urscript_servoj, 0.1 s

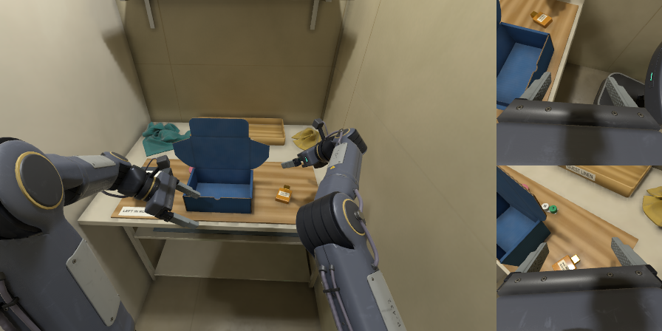R joints -37 75 -76 50 -84 -67 -75, 731 27 162, 45 59 -67, 79 -61 0, 110. L joints -14 13 -50 105 42 72 58, 418 275 172, 28 -68 -68, -93 -38 0, 96. Torso joints 438. Base. Camera 56 23 663, 75 20 -63, 26 -97 0
servoj([-0.6379, 1.3090, -1.3240, 0.8728, -1.4666, -1.1678, -1.3076]) # right
rq_move(0) # right
servoj([-0.2520, 0.2288, -0.8798, 1.8408, 0.7293, 1.2585, 1.0181]) # left
rq_move(32) # left
set_torso([0.438])
set_base([0.000, 0.000, 0.0000])

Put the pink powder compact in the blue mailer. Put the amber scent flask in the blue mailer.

servoj([-0.6479, 1.3000, -1.3236, 0.9030, -1.4661, -1.1720, -1.3282]) # right
servoj([-0.2509, 0.2300, -0.8798, 1.8399, 0.7301, 1.2593, 1.0173]) # left
set_base([0.003, 0.002, 0.0015])
